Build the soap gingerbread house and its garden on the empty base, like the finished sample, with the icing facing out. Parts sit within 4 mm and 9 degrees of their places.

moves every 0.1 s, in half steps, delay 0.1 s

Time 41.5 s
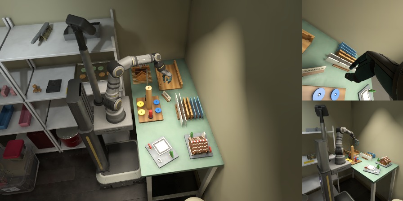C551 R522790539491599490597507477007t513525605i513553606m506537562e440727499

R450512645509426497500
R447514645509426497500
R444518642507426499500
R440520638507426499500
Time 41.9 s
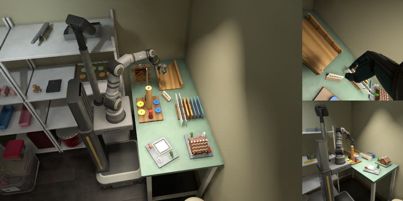C551 R513793564496600491598506520007t513525605i513553606m506537562e440728503

R436522636506426497500
R435524632506426497500
R433524631506426497500
R429528626506426497500
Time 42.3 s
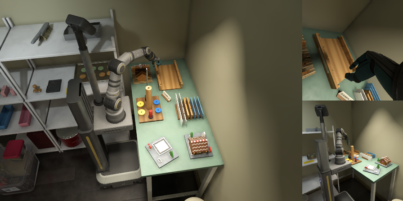C551 R504796585500600493583504555007t513525605i513553606m506537562e441730508

R427532621506426497500
R424536618504426496500
R423540613504426496500
R421546609503426494500
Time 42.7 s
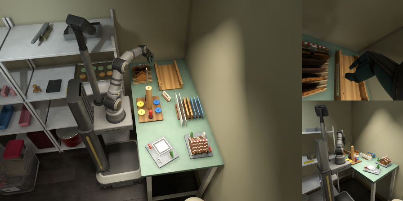C551 R491801606505600496553501585007t513525605i513553606m506537562e445734515

R420552605502426496500
R420566599502426496500
R423578591500430497500
R442592567500448497500
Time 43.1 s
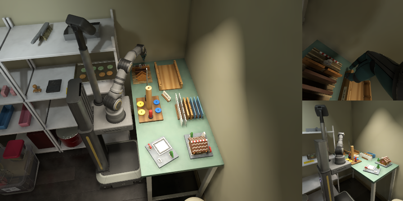C551 R476811627509600500507500600007t513525605i513553606m506537562e453748528

R463596543501466499500
R482584519
R494562505
R500536500500498500500
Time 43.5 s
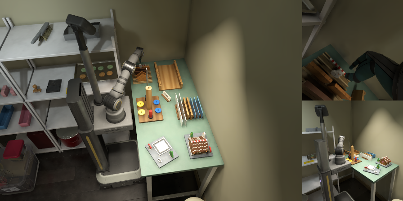C551 R469825634510599502487500599007t513525605i513553606m506537562e456756534

hold
hold
hold
hold
